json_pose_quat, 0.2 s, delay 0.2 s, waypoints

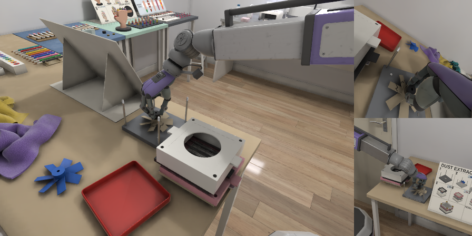R 732 50 821, 0 -1 -100, 51 86 -1, 17, tips 15 31 122, 24 62 123, 7 64 123, -8 28 64, -17 31 56. Base. Camera 392 517 1216, 40 -71 -58, -85 -52 5
{"arm": {"position": [0.732, 0.050, 0.821], "rotation": [0.003, 0.265, 0.964, -0.005], "gripper": 0.017, "thumb": [0.015, 0.031, 0.122], "index": [0.024, 0.062, 0.123], "middle": [0.007, 0.064, 0.123], "ring": [-0.008, 0.028, 0.064], "little": [-0.017, 0.031, 0.056]}, "base": [0.000, 0.000, 0.000]}

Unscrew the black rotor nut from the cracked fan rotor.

{"arm": {"position": [0.733, 0.050, 0.821], "rotation": [0.000, -0.179, 0.984, 0.000], "gripper": 0.002, "thumb": [0.017, 0.052, 0.114], "index": [0.022, 0.051, 0.120], "middle": [0.006, 0.053, 0.119], "ring": [-0.008, 0.028, 0.063], "little": [-0.016, 0.031, 0.057]}}
